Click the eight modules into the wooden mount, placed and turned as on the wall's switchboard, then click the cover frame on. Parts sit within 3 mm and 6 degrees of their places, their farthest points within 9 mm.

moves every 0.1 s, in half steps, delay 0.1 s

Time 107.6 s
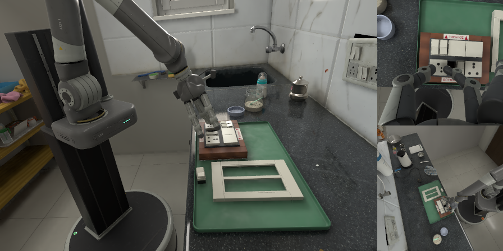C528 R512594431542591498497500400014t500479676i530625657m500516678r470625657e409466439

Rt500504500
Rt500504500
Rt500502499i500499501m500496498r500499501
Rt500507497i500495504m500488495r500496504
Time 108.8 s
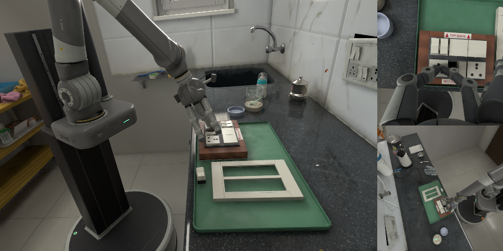C528 R513597431543590499497500400000t500488674i530624657m500511677r470625657e412467438

R503536496t500495503m500501501
R503536496t500500501i500497503m500492498r500497503
Rt500506498i500494505m500484493r500493506
Rt500511496i500491508m500476489r500493506
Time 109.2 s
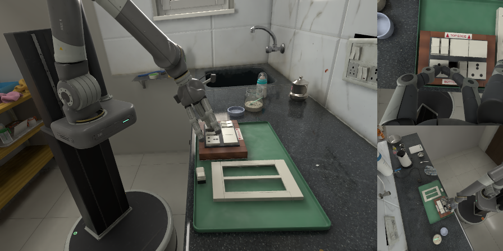C528 R513598431544590499497500400000t500489673i530624658m500510676r470623658e412467438

Ri500492506r500492506
R502528492499502504500t500509497i500494505m500480491r500494505
R500502492t500499500i500499500m500492495r500498501
R496474489t500482503i500506495m500513501r500506495
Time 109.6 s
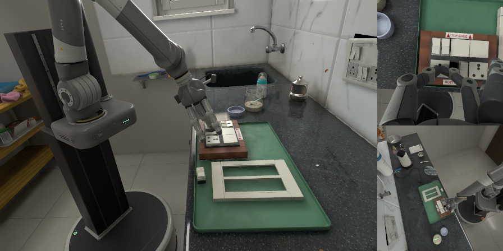C528 R513598432543590499497501400000t500490672i530615665m500508675r470615665e412467438

R493466474t500474504i500508493m500529503r500509492
R486476458498498500500t500472503i500512490m500530503r500512490
R486488440498496500500i500508493m500520502
R484490429t500490500r500505496
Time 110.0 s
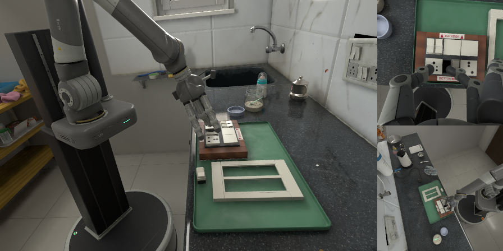C528 R511593424542591499498500400044t500466676i530622660m500534678r470621660e407466439

R478492424498498500500r500502498
R479496422498496500500i500503497
R481498423498496500500
R481500423496498499500
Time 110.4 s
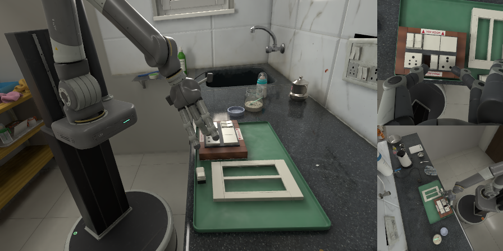C528 R507591407543590499500499400055t500460676i530622659m500538678r470625657e406466436

R480504425498498500500
R480506425498496500500i500504496
R480510425
R480512427498498500500
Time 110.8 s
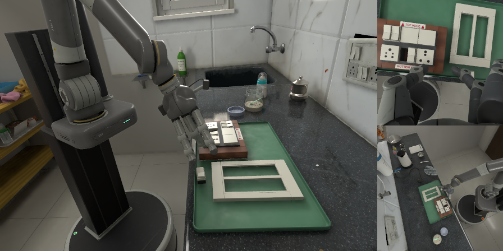C528 R503592390543590499503497400055t500460676i530622659m500538678r470625657e409467431

R480514427496496499500
R480514429
R484514440498498500500
R489510455
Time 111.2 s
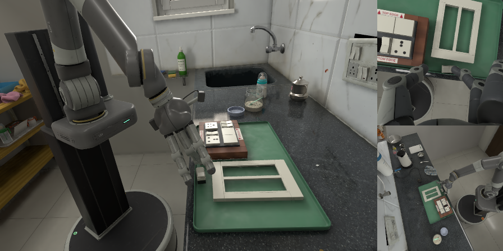C528 R499595374544590498505496400055t500460676i530622659m500538678r470625657e412469423

R494506478
hold
hold
hold
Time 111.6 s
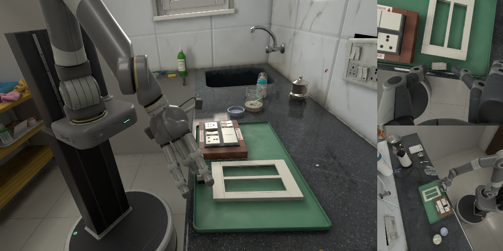C528 R498596370544590498506495400055t500460676i530622659m500538678r470625657e412469421

R504522499e504506480
R510540500
R509538498
R506528501
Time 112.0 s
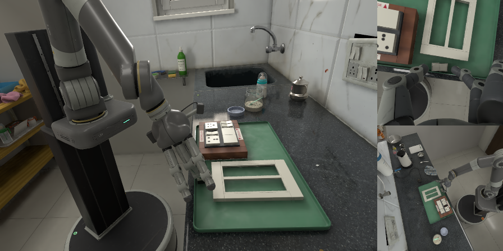C528 R500602370544590498506495400055t500459676i530622659m500538678r470625657e415471416

R502518500498500498500
R500512498t500504500i500503498m500496500
R500506500t500505500m500495500
R500504502m500495500
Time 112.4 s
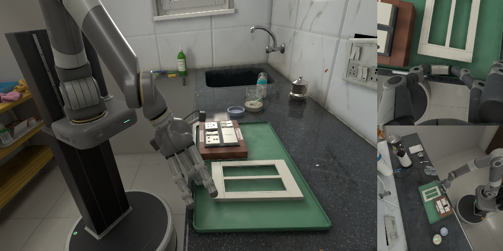C528 R500605370544590498506495400052t500461676i530623658m500536678r470625657e416472414

Rt500505500m500495500
Rt500505500m500495500
Rt500505500m500495500
Rt500503499i500499501m500494498r500499501
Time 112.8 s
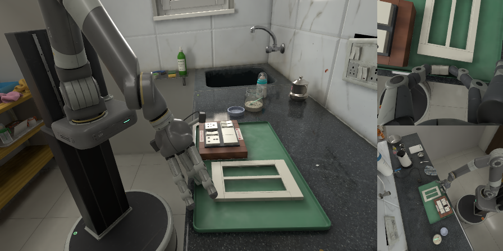C528 R500606370545590498506495400043t500466676i530625657m500532679r470625657e416472414

Rt500509497i500494505m500484495r500495505
R500498500t500515495i500493506m500475491r500493506
R500488500t500517495i500492506m500474491r500492506
R500472500t500517495i500492506m500474491r500491507
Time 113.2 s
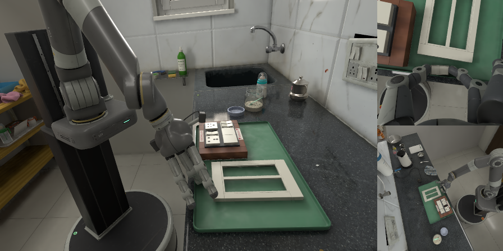C528 R500605370544590498506495400040t500467675i530618662m500530677r470616664e416472415

R500444500i500492506r500494504
R500426500i500492505r500497502
R500448500i500492505r500499500
Ri500492505
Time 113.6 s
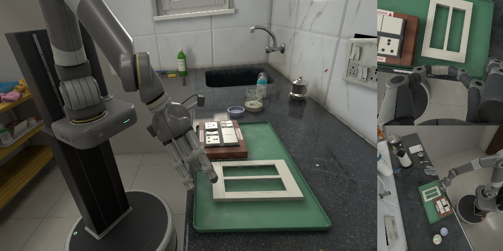C528 R500592370545589498506494400040t500467675i530608669m500530677r470605672e411469422

R500502498i500492505r500503498
Ri500492505
R500498502500498500500i500493504
R504496511500488500500
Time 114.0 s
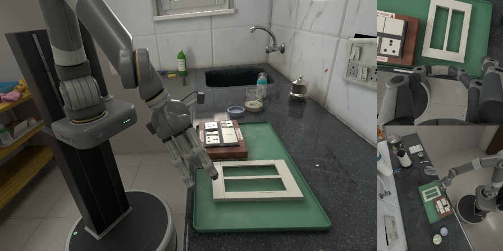C528 R500592370544590498506495400040t500467675i530599675m500530677r470605672e411469422

R507492524500478500500
R511488535500472500500
R512486541500466500500
R512488543500462502500
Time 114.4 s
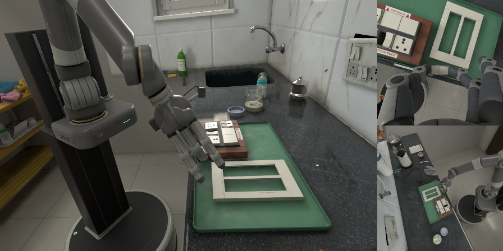C528 R502590377544590507527494404040t500467675i530597676m500530677r470605672e411469423

R514492544502462502500
R514494544502464500500
R514494544500464500500
R514494544500462500500
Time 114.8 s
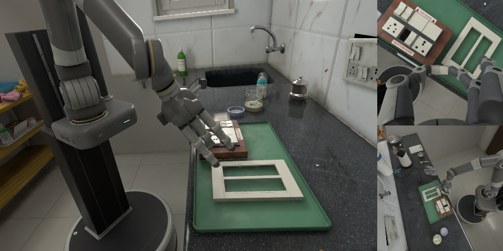C528 R505588388539590519554494416040t500467675i530597676m500530677r470605672e412469422

R514496544502462500500
R514500544502464500500
R514502544500464500500
R514502544500464500500
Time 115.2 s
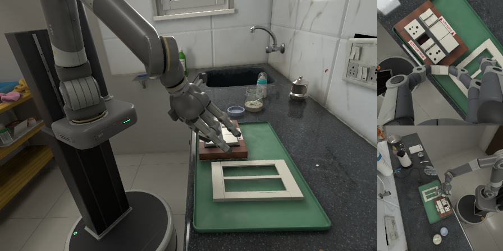C528 R507588398532590529576494435040t500467675i530597676m500530677r470605672e415471420

R514504544502464500500
R516506544502462500500
R516508544500462500500
R516510544500464500500
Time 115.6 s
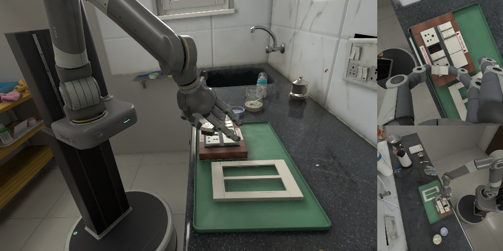C528 R510589408522590538591495459040t500467675i530597676m500530677r470605672e420473416

R514512544500464500500
R514512544500464500500
R514514544500466500500
R511512535500472500500
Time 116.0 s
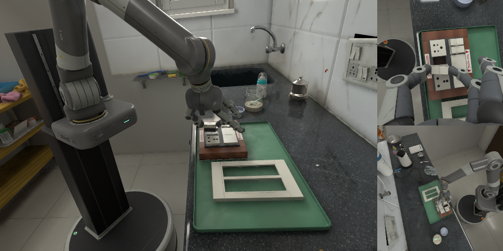C528 R513592418511590542599495486040t500467675i530597676m500530677r470605672e426476413

R509510526500478500500
R505504513500488500500
hold
R498500500
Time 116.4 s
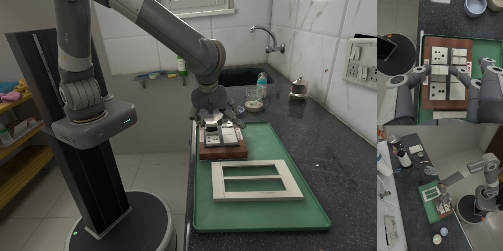C528 R514594422506590543600495497040t500467675i530597676m500530677r470605672e429478412

hold
hold
R500502500
R498504500
R498510500
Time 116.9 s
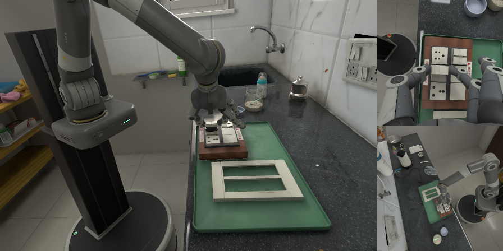C528 R514594422506590543600495496040t500467675i530597676m500530677r470605672e429478412

R500514500
R500516500
R500514500
R500508500
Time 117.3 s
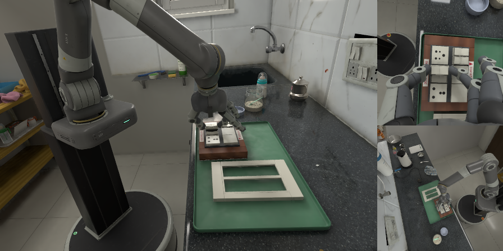C528 R514597422506590543600495496040t500467675i530597676m500530677r470605672e431479411

hold
hold
R500500500502500498500t500513496m500480494r500502499
Rt500504499m500493499r500501500
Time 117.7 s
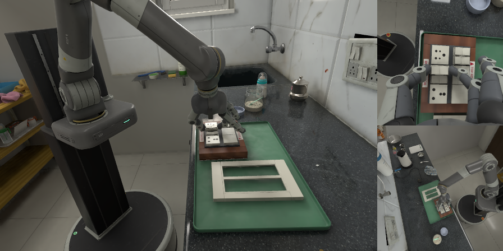C528 R514598422506590543600495496040t500467675i530597676m500530677r470605672e431479410

R500500500502500500500t500499500m500501500
Rt500498500m500502500
R500500500t500497500m500503500
R498496500t500496500m500503500
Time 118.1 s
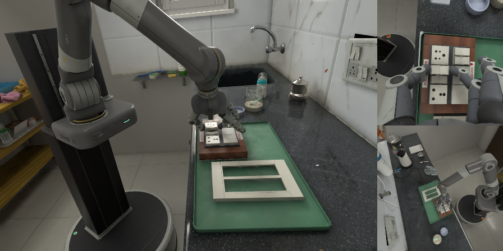C528 R514598422506589544600495496044t500465675i530597676m500532678r470605672e431479410

R500476500498500500500t500494500i500513492m500505500r500509494
R500458500t500503501i500528481m500496500r500520485
R500464500t500504501m500495500
R500482498504500501500m500495500
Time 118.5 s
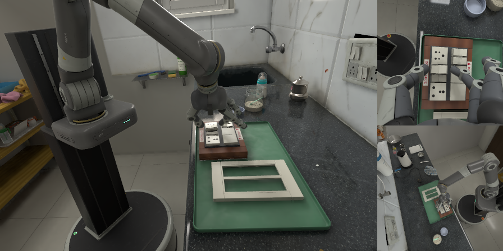C528 R514592422507590543600494496048t500463676i530616664m500534678r470617664e428477413

R503494496506500501500t500505500m500495500
R503500496507500504500t500506500m500495500
R502502498507500504500m500495500
R503502496508500502500t500505500m500495500
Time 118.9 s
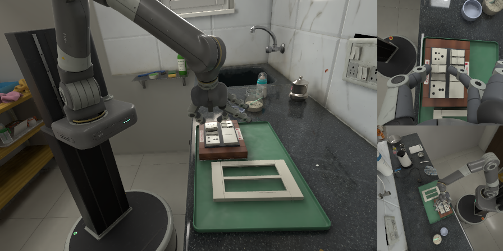C528 R514591421505588547600496496035t500469676i530624657m500527678r470625657e429478410

R501500496506498501500t500505500m500495500
R501502496506498501500t500505500m500495500
R502504498508500502500t500505500m500495500
R503502496508500502500t500505500m500495500
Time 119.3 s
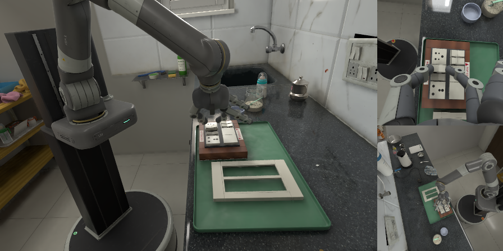C528 R514591420504586552600498497024t500474676i530625657m500522678r470625657e431480407

R501500496508500502500t500505500m500495500
R500502498506500501500t500505500m500495500
R500504498506500501500t500505500m500495500
R500502498t500505500m500496500
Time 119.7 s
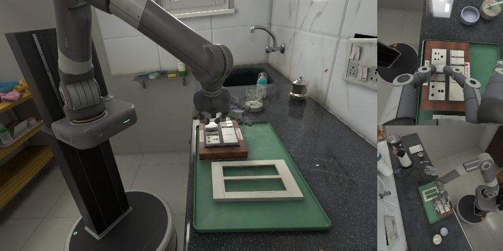C528 R515591420503583556600499497013t500480676i530625657m500516678r470625657e432482404

R500500498502500500500t500501500m500499500
Rt500505498i500499501m500493497r500498502
Rt500503500i500500499m500499500r500500499
Rt500506498i500499501m500492497r500497502
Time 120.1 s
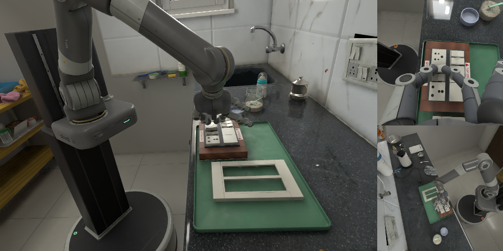C528 R515591420502582557600500497004t500484675i530624657m500511677r470624657e433483404

R500502500t500511496i500495504m500485493r500494505
R500508500t500500501i500504497m500503501r500502499
R500516500i500503497
R502520498500502500500
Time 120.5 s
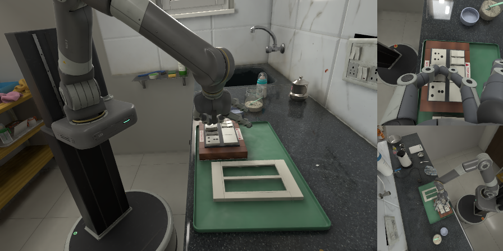C528 R515593420502582557600500497000t500487675i530622659m500509676r470623659e433483403

R502520498
R500522500t500498501m500503502
R501522504
R501526504m500504502
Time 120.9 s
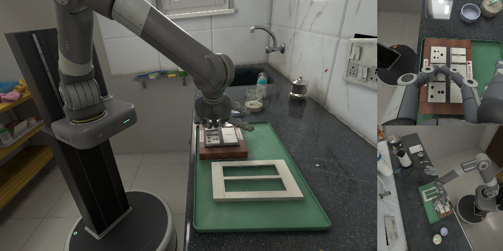C528 R515595419503582558600500496000t500487675i530624657m500510677r470625657e434484402

R501532504m500505503
R499536506t500498501
R499534504t500496502m500504502
R499536504
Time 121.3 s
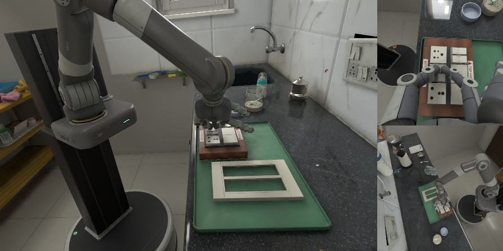C528 R515597420503582558600500495000t500488674i530624657m500511677r470625657e435485401

Rt500495503m500505503
Rt500496502m500502501
Rt500501500i500497503m500494498r500498502
R501530504t500503499i500494505m500491496r500496503
R500504502t500492502i500496504m500503500r500497502
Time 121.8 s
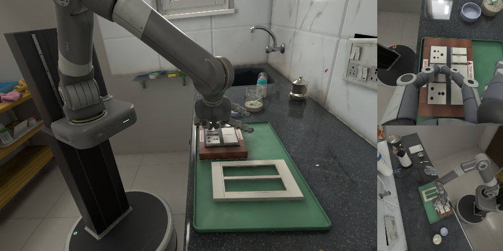C528 R515597420503581558600500495000t500489673i530623658m500510676r470624658e435485401

R503474496498500500500t500471505i500501499m500529504r500501499
R506470489496508499500t500463504i500504496m500542503r500504497
R509480477492518498500t500462501i500504496m500539501
R513492468490526500500t500474499
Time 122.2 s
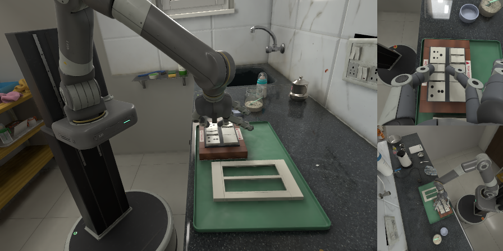C528 R516593418505583556600500491053t500462677i530622659m500539680r470625657e432482404

R516494462487532502500
R516494462487534504500
R516496462487534504500
R518498461487532505500
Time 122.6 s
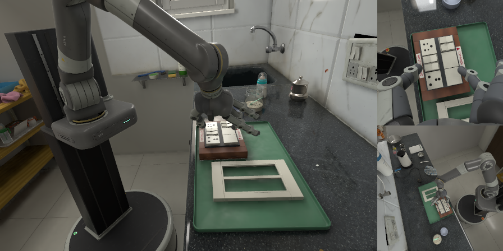C528 R520592410516588545594500467088t500443676i530624657m500555678r470624658e430479409

R518500461489532506500
R518500461489534506500
R518500463489532506500
R518500463488532508500
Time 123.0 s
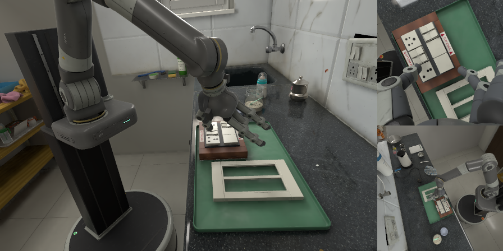C528 R524592400522592533583501444089t500443676i530625657m500555678r470624658e431478412

R518502461488534508500
R518504461490532508500
R518504461490532508500
R520506461492532511500
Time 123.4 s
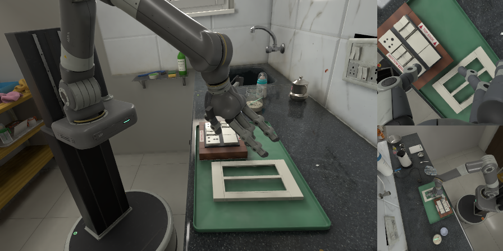C528 R528592392522595520566501425089t500443676i530625657m500555678r470624658e435479414

R518506463492532511500
R518508461492534511500
R520506461492534511500
R520508461494532511500
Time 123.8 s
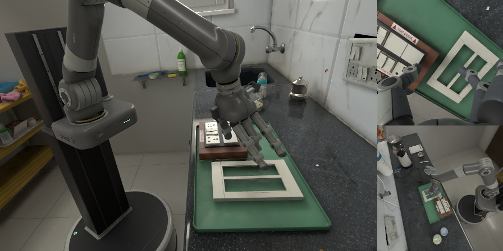C528 R533594383518598509544500410089t500443676i530625657m500555678r470624658e442483415

R520510461496532511500
R520512461495532513500
R520512461495532513500
R520512459498532512500
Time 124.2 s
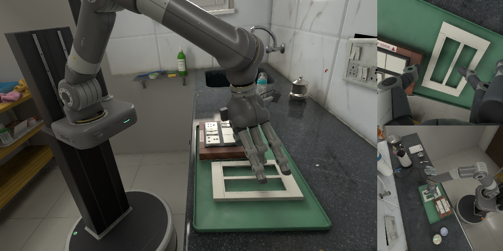C528 R537596374509600502520500402089t500443676i530625657m500555678r470624658e452490415

R518512461500532512500
R515512466500526510500
R513510476498518508500
R507504487499510504500
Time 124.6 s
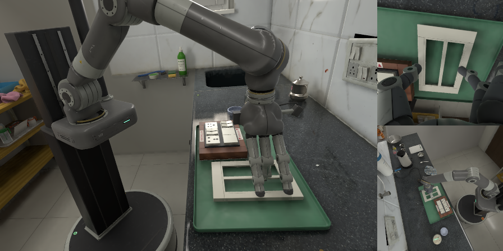C528 R541599366501600500498500400089t500443676i530625657m500555678r470624658e460499412

hold
hold
hold
Rm500501500
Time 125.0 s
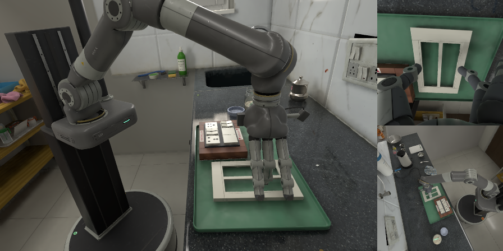C528 R542599365500600500495500400089t500443676i530625657m500555678r470624658e461500412

Rt500494501i500495504m500506501r500496503
Rt500486503i500485512m500514502r500485511
Rt500472502i500474518m500528501r500479515
Rt500473500i500472517m500528499r500476514
